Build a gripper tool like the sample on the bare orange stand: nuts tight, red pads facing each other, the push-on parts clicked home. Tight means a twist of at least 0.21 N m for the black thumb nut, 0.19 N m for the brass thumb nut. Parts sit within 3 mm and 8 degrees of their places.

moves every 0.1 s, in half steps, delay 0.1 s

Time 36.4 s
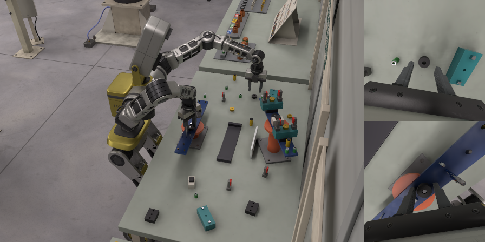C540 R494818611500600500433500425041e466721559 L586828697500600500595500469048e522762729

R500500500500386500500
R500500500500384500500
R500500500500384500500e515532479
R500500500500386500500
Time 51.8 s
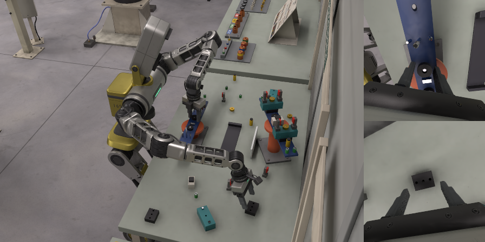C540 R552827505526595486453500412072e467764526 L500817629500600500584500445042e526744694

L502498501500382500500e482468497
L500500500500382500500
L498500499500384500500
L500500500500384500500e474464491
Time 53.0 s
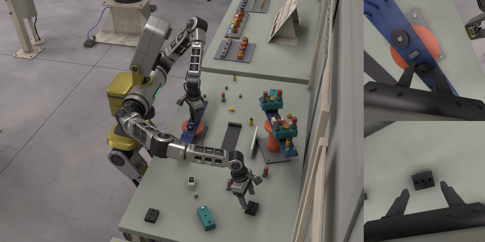C540 R552827505526595486453500412072e467764526 L500817629500600500449500586042e508721688

L500500500500478500500
hold
hold
L500500500500550500460
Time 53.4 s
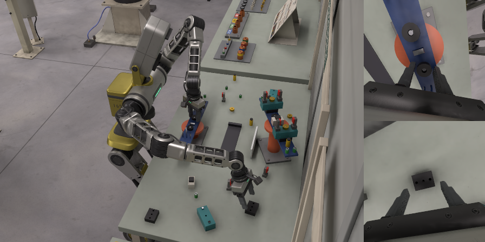C540 R552827505526595486453500412072e467764526 L500817629500600500433500575042e504718686

L500500500500600500500
L499500502500616500500
L499500502500616500500
L499500502500614500500
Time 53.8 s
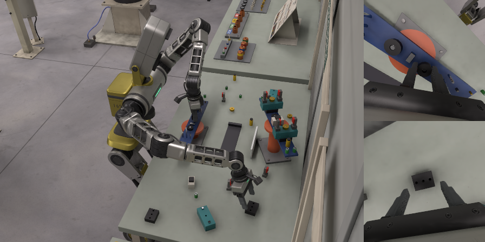C540 R552827505526595486453500412072e467764526 L500817629500600500498500600031e511724690

L499500502500616500500e531534512
L499500502500616500500
L499500502500616500500
L499500502500616500500
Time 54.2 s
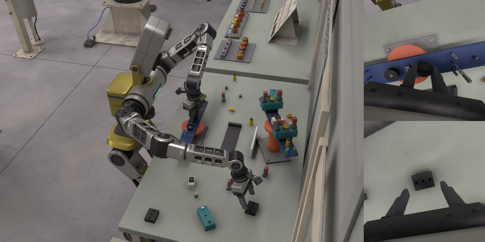C540 R552827505526595486453500412072e467764526 L500817629500600500576500565031e518732692

L499500502500616500500e520532507
L499500502500614500500
L500500503500614500500
L500500503500616500500e517528504
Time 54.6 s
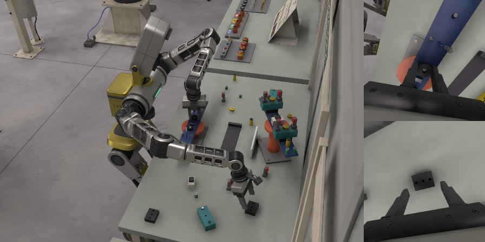C540 R552827505526595486453500412072e467764526 L500817629500600500599500483031e523740694

L500500503500616500500
L500500503500616500500
L500500503500616500500e512526504
L500500503500616500500
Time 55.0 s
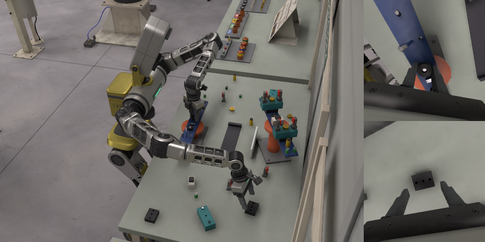C540 R552827505526595486453500412072e467764526 L500817629500600500549500413031e527747694

L500500503500616500500
L500500503500616500500e508522503
L500500503500616500500
L502500501500616500500
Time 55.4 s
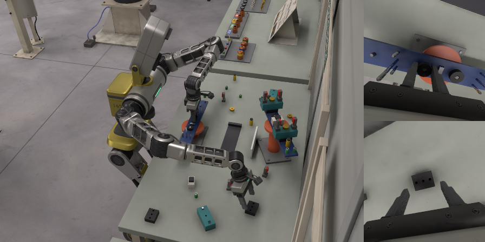C540 R552827505526595486453500412072e467764526 L500817629500600500463500407031e529752694

L502500501500616500500e508520503
L500500500500616500500
L500500500499600502510
L500500500499518502500
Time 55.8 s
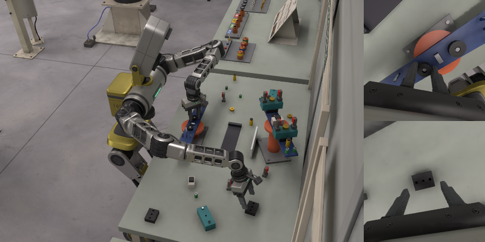C540 R552827505526595486453500412072e467764526 L500817629500600500405500468032e531757694

L500500500500430500500e496482502
L499500502500392500500
L499500502500384500500
L500500500500384500500e492474501
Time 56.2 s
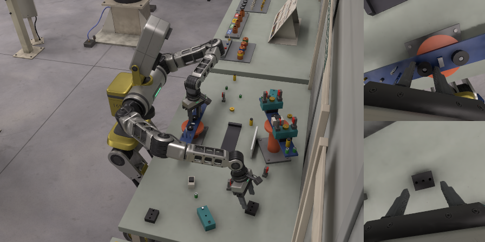C540 R552827505526595486453500412072e467764526 L500817630500600500431500427041e530756695

L501500498500384500500
L500498500500384500500
L500500500500386500500e488472499
L500500500500386500500
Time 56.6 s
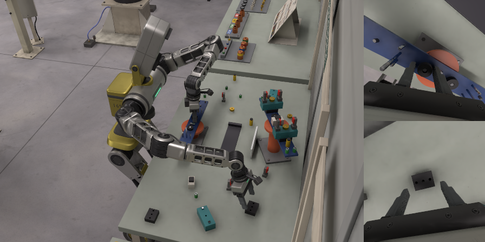C540 R552827505526595486453500412072e467764526 L500817630500600500513500401041e529751695

L498498499499384502500
L498500499499384502500e488472499
L500500500500386500500
L500500500500386500500
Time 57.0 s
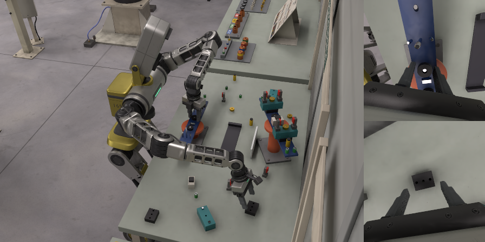C540 R552827505526595486453500412072e467764526 L500817629500600500590500456041e525743694

L500500500500386500500e482468497
L500500500500386500500
L500498500500384500500
L500500500500384500500e476464493
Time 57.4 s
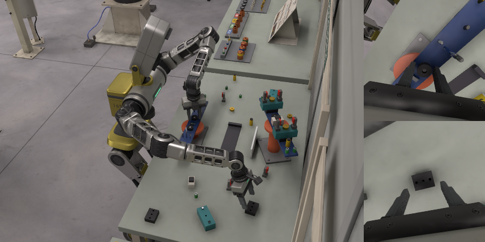C540 R552827505526595486453500412072e467764526 L500817629500600500595500531041e522738693

L500500500500386500500
L500498500500386500500
L500498500500384500500e468462490
L500500500500384500500
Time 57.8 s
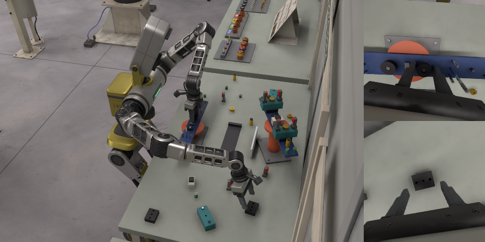C540 R552827505526595486453500412072e467764526 L500817629500600500536500593041e517730692

L500500500500386500500
L500500500499386502500
L500500500499386502500e455462480
L500498500502386501500
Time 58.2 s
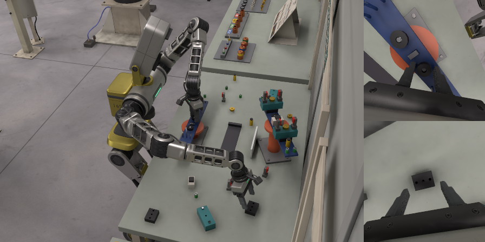C540 R552827505526595486453500412072e467764526 L500817629500600499451500587041e509722689

L500498500502394501500
L500500500500434500500
L500500500500478500500
hold
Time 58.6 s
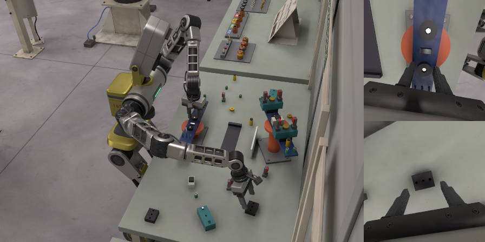C540 R552827505526595486453500412072e467764526 L500817629500600500409500542041e500715684

hold
L500500500500548500460
L500500500500596500500
L499502502500612500500
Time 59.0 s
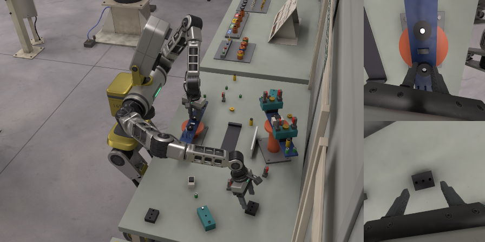C540 R552827505526595486453500412072e467764526 L500817629500600500423500563030e502716685

L499502502498614499500
L499502502500614500500
L499502502500614500500
L499502502500614500500
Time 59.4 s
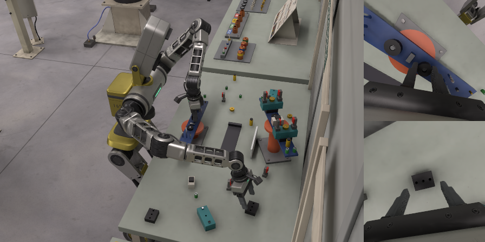C540 R552827505526595486453500412072e467764526 L500817629500600500498500600030e512724690

L499502502500612500500
L499502502500612500500
L499502502500614500500e524532507
L499502502500614500500
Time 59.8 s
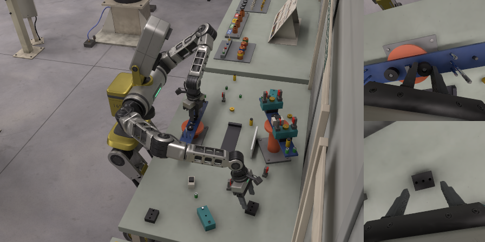C540 R552827505526595486453500412072e467764526 L500817629500600500575500566030e519733692

L499502502500614500500
L499502502500614500500
L499502502500614500500e517528504
L499502502500612500500
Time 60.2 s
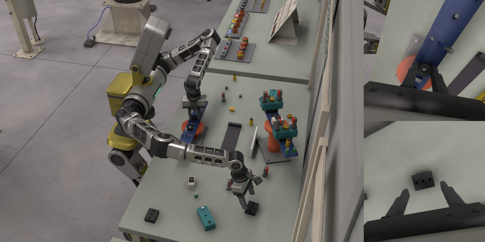C540 R552827505526595486453500412072e467764526 L500817629500600500599500485030e524741694

L500502503500612500500
L500502503500614500500e510526503
L500502503500614500500
L500502503501614498500
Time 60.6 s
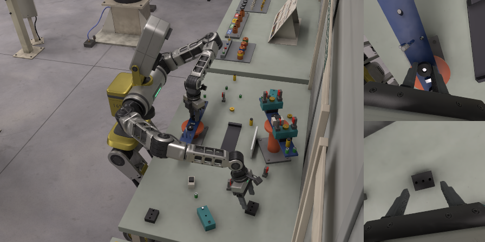C540 R552827505526595486453500412072e467764526 L500817629500600500553500415030e527746695

L500502503501614498500
L499502502500614500500e509522501
L499502502500612500500
L499502502500612500500
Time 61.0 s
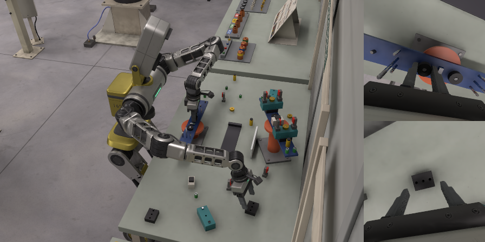C540 R552827505526595486453500412072e467764526 L500817629500600500459500409030e530753694

L499502502500614500500e507522500
L499502502500614500500
L499502502500598500511
L499502502500516500500
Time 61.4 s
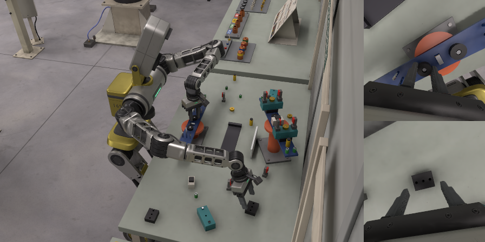C540 R552827505526595486453500412072e467764526 L500818630500600500405500468041e531758694

L500500500500430500500e494482501
L501498498500392500500
L501498498500386500500
L500500500499386502500e492474501
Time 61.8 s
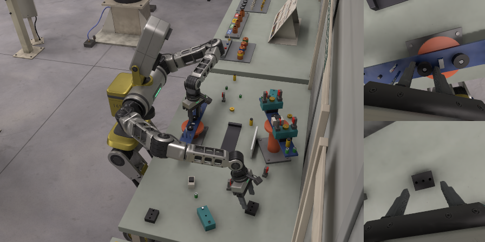C540 R552827505526595486453500412072e467764526 L500817629500600500438500422041e530756694

L500500500499386502500
L500498500500386500500
L500500500500384500500
L500500500500384500500e488472499
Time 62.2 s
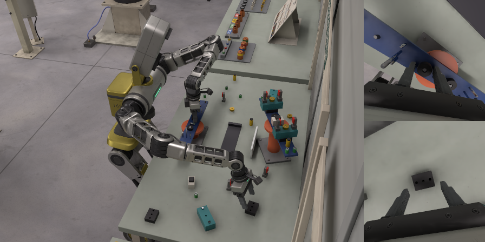C540 R552827505526595486453500412072e467764526 L500817629500600500531500405041e528749695

L500498500500386500500
L500498500500386500500e487470498
L500500500499386502500
L500500500500386500500e484470498
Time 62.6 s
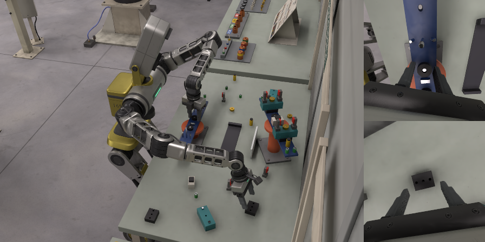C540 R552827505526595486453500412072e467764526 L500817629500600500593500463041e525743694

L500500500500386500500
L500500500500386500500
L499500502500386500500e479464495
L500500500500386500500
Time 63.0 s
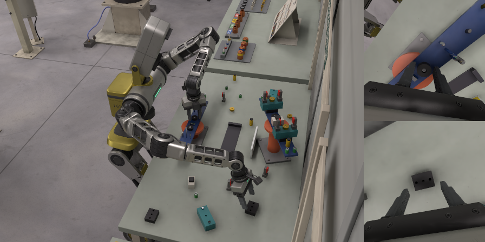C540 R552827505526595486453500412072e467764526 L500817629500600500593500538041e522738694

L498498499500402500460
L500498500500482500500
L500500500500568500500e514518505
L500500500500608500500
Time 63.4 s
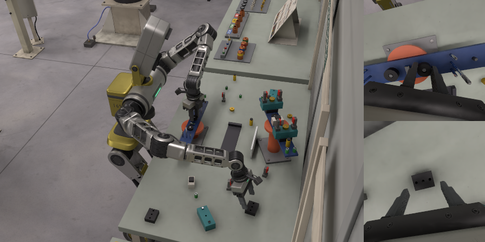C540 R552827505526595486453500412072e467764526 L500817629500600500573500568030e519733693

L500500500500616500500
L500500500500616500500e520532507
L500500500500614500500
L500500500500614500500
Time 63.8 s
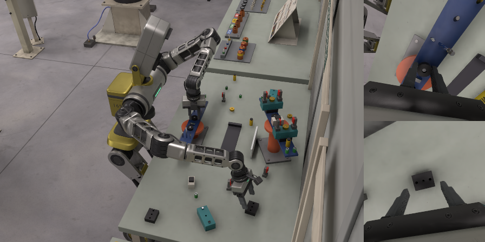C540 R552827505526595486453500412072e467764526 L500817630500600500599500488030e524740694

L500500500500614500500e513528502
L498500499500614500500
L498500499500616500500
L497500500500616500500e510524503
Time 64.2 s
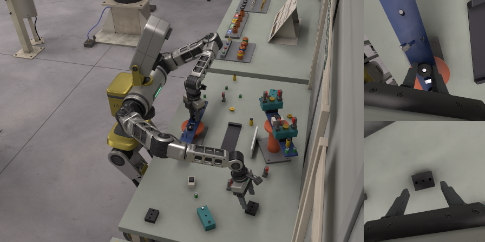C540 R552827505526595486453500412072e467764526 L500817629500600500555500416030e527747694

L497500500500614500500
L497500500500614500500
L497500500502616501500e508522499
L498500503502616501500
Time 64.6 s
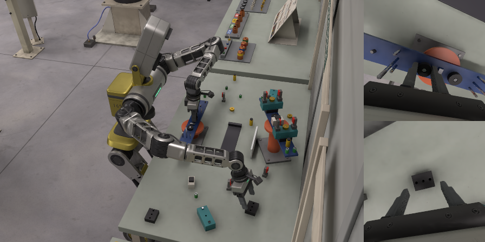C540 R552827505526595486453500412072e467764526 L500817629501600500470500404030e529753694

L498500503500614500500
L498500503500614500500e506522499
L498500503502608501500
L498500503502566501500
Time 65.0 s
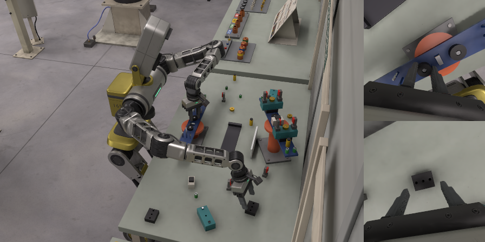C540 R552827505526595486453500412072e467764526 L500817629500600499408500461030e531758695

L499500504502522501500
hold
hold
L500500500500500500500
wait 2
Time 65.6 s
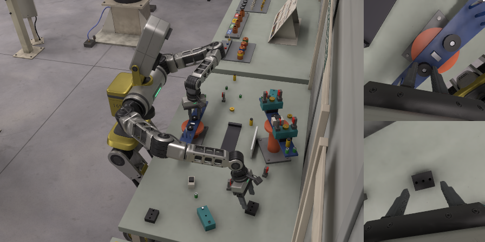C540 R552827505526595486453500412072e467764526 L500817629500600499402500480030e531760694

hold
L500500503502450501511
L499500504502402501500
L499500502500388500500e493476503
L500500500500386500500
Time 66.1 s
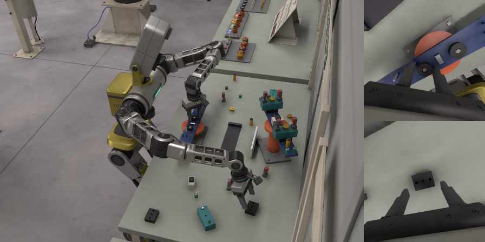C540 R552827505526595486453500412072e467764526 L500817629500600500416500446041e531758694

L500500500500386500500
L500498500500386500500e493476500
L499500502500386500500
L500500500500386500500
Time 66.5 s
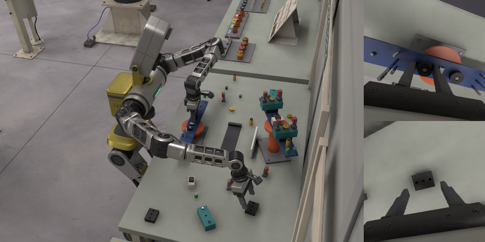C540 R552827505526595486453500412072e467764526 L500817629500600500498500400041e529752695

L500500500499388502500e489474502
L500498500499388502500
L498498499500386500500
L501500498500386500500e488472496
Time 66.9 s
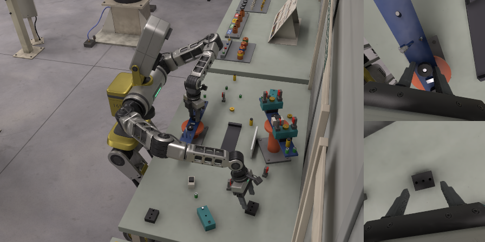C540 R552827505526595486453500412072e467764526 L500817630500600500567500426041e527747695

L500500500500386500500
L500500500500386500500
L500500500500386500500e482470497
L500498500500402500460
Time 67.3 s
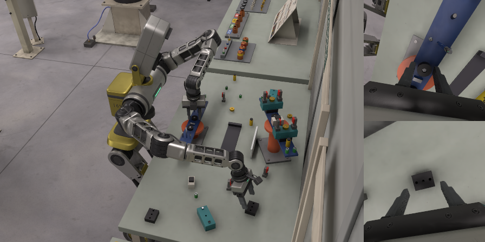C540 R552827505526595486453500412072e467764526 L500817629500600500600500504041e525742694

L500498500500484500500
L500500500500570500500
L500500500500608500500e515526503
L500500500500616500500
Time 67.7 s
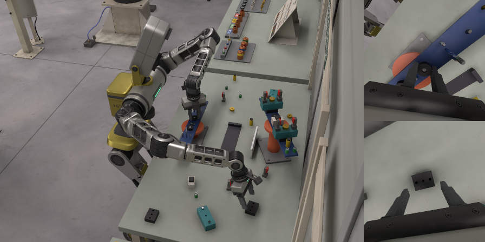C540 R552827505526595486453500412072e467764526 L500817629500600500598500518029e524741694

L500500500500616500500
L500500500500614500500e513526502
L500500500500614500500
L499500502500616500500
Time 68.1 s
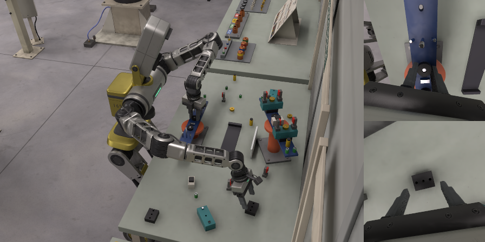C540 R552827505526595486453500412072e467764526 L500817629500600500577500436029e527747695

L499500502500616500500e509524501
L497500500500614500500
L499500502500614500500
L499500502500614500500e507520500
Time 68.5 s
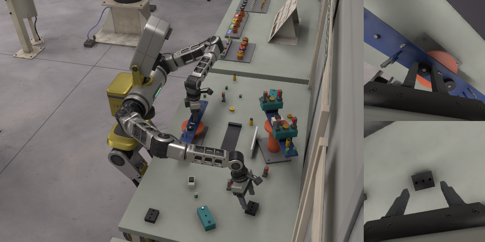C540 R552827505526595486453500412072e467764526 L500817629500600500489500401029e530754694

L499500502500614500500
L498502503500616500500
L498500503500616500500e504518501
L498500503500614500500
